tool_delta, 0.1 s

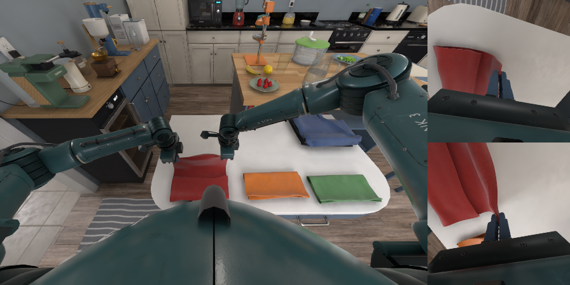R 48 506 367, -1 98 17, -1 -17 98, 4. L -162 507 352, 1 99 17, 0 -17 99, 4. Base. Head 0 49. Camera 1400, 0 75 66, 100 0 0

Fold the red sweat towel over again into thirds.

R500480490494500500496 L500480490494500500496 B500500500
